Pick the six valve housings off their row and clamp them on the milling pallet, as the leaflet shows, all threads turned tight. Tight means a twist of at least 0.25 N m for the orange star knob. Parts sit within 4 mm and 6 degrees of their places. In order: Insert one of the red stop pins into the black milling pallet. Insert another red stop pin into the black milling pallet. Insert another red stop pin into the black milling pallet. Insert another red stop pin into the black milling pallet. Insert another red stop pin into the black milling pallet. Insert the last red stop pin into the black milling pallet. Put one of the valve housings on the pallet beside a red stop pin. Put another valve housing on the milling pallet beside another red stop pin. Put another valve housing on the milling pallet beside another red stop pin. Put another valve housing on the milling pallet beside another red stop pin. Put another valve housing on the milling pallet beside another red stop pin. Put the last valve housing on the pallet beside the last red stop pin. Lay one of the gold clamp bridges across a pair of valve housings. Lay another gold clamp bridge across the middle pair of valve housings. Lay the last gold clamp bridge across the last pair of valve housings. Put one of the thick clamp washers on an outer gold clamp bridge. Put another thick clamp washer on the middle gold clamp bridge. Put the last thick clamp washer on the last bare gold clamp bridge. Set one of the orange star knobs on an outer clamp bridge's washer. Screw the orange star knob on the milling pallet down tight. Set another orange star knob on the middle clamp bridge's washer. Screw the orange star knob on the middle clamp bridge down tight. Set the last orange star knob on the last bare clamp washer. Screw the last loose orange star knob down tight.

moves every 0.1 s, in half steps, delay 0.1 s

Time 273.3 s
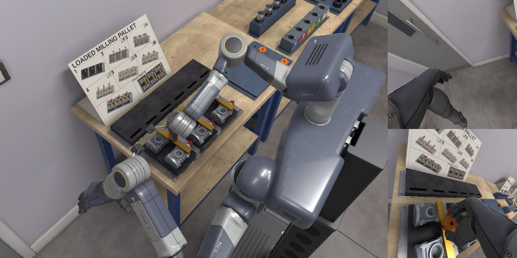C554 R490779446499600500491500600029t513524624i524568625m506568625r490543556l478542551e540700476 L447736354507599487596490476096t515512623i521394624m504394625r487393622l472396602e503718294

Rt506521494
hold
Rt505520495
Rt501510498i499495499m500495498
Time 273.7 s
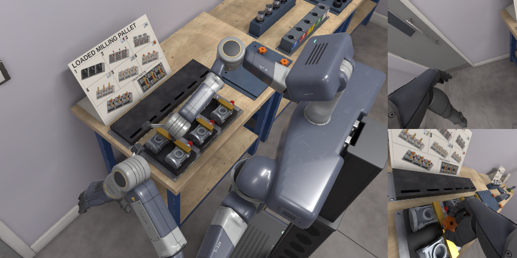C554 R490778446499600500499500600029t515524624i524568625m506567625r490543556l478542551e538701474 L447736354507599487596490476096t515512623i521394624m504394625r487393622l472396602e503718294

Rt499500500i500499500m500501500
Rt499498500i500501500m500502500
R502498501t500497500i500503500m500503500
R502500501500472500500t500497500i500504500m500503500
R502500501500428500500t500496500i500506500m500506500r500499502l500499502e524474536
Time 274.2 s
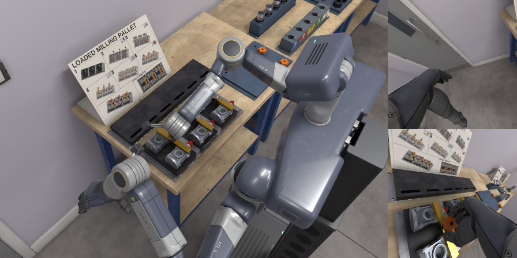C554 R490778446500600500500500600034t514521624i524570626m505570625r490543556l478542551e538701474 L447736354507599487596490476096t515512623i521394624m504394625r487393622l472396602e503718294

R504498502500400500500t501497500r500497504l500499503e540460554
R506498502500390500500m501503500r500498506l501498506
R506500501500390500500r500499504l501499504e560472572
R504498500500390500500l500500503
